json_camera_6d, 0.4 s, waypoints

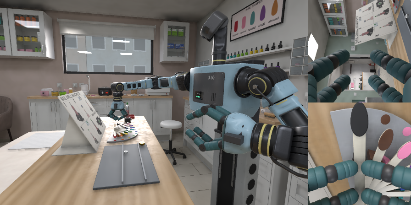R -236 123 1066, -1 99 13, 100 2 -8, 2, tips 19 -9 109, 19 9 109, -19 9 109, -19 -9 109. L 104 54 413, -70 -11 70, -1 99 14, 24, tips 19 20 131, 19 -20 131, -19 -20 131, -19 20 131. Base. Camera 336, 1 -99 -13
{"right": {"position": [-0.236, 0.123, 1.066], "rotation": [0.085, -0.132, 0.988, 0.996, 0.020, -0.083], "gripper": 0.002, "thumb": [0.019, -0.009, 0.109], "index": [0.019, 0.009, 0.109], "middle": [-0.019, 0.009, 0.109], "ring": [-0.019, -0.009, 0.109]}, "left": {"position": [0.104, 0.054, 0.413], "rotation": [0.711, -0.086, 0.698, -0.013, 0.991, 0.135], "gripper": 0.024, "thumb": [0.019, 0.020, 0.131], "index": [0.019, -0.020, 0.131], "middle": [-0.019, -0.020, 0.131], "ring": [-0.019, 0.020, 0.131]}, "base": [0.000, 0.000, 0.000]}

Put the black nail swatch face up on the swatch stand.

{"right": {"position": [-0.237, 0.129, 1.046], "rotation": [0.085, -0.130, 0.988, 0.996, 0.021, -0.083], "gripper": 0.000, "thumb": [0.019, -0.007, 0.107], "index": [0.019, 0.005, 0.106], "middle": [-0.019, 0.005, 0.106], "ring": [-0.019, -0.005, 0.106]}, "left": {"position": [0.104, 0.054, 0.413], "rotation": [0.713, -0.096, 0.695, -0.005, 0.990, 0.142], "gripper": 0.024, "thumb": [0.019, 0.020, 0.131], "index": [0.019, -0.020, 0.131], "middle": [-0.019, -0.019, 0.131], "ring": [-0.019, 0.020, 0.131]}, "base": [0.000, -0.001, 0.000]}
